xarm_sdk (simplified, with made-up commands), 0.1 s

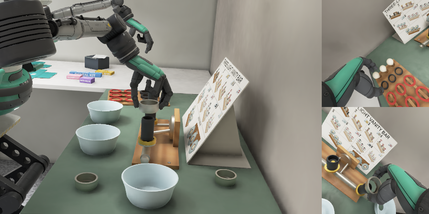R 503 -42 180, 1 0 -100, 99 11 1, 49, tips 15 14 125, 24 77 125, 7 78 125, -10 42 56, -22 42 51. L 422 606 227, 0 0 -100, -100 6 0, 55, tips 15 -11 124, 23 -82 125, 7 -81 125, -10 -40 66, -21 -39 59. Base. Camera 534 -945 457, 0 95 -30, 100 2 6
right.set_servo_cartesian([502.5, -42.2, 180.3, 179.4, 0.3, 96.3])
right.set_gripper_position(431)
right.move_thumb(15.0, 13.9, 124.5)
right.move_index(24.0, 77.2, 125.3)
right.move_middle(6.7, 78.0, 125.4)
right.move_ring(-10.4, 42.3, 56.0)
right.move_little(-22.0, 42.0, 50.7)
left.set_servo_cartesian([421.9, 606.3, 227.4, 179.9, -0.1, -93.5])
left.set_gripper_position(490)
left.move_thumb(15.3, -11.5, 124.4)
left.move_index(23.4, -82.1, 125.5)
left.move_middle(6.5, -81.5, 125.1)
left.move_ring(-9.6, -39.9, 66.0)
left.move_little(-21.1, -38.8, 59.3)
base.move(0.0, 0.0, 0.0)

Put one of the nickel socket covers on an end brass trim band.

right.set_servo_cartesian([502.3, -41.1, 172.3, 179.4, 0.2, 96.4])
right.set_gripper_position(301)
right.move_thumb(16.7, 35.5, 120.9)
right.move_index(22.7, 66.2, 123.8)
right.move_middle(6.5, 67.7, 123.1)
right.move_ring(-10.1, 42.1, 56.2)
right.move_little(-21.5, 41.6, 51.2)
left.set_servo_cartesian([422.1, 606.1, 227.3, 179.9, -0.1, -93.5])
left.set_gripper_position(492)
left.move_thumb(15.2, -11.0, 124.4)
left.move_index(23.4, -82.0, 125.5)
left.move_middle(6.5, -81.6, 125.1)
left.move_ring(-9.8, -40.3, 65.5)
left.move_little(-21.2, -38.9, 58.7)
base.move(-0.1, -0.2, 0.0)
